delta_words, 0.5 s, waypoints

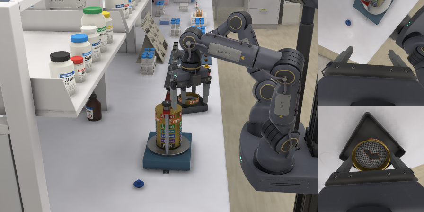R 146 880 1974, 0 100 0, 50 0 86, 106. L 100 599 1301, 0 100 0, 92 0 39, 110. Base. Camera 937, 0 43 90, 100 1 0

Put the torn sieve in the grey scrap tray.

R down 28 cw 1 close 14 L down 1 B500500500
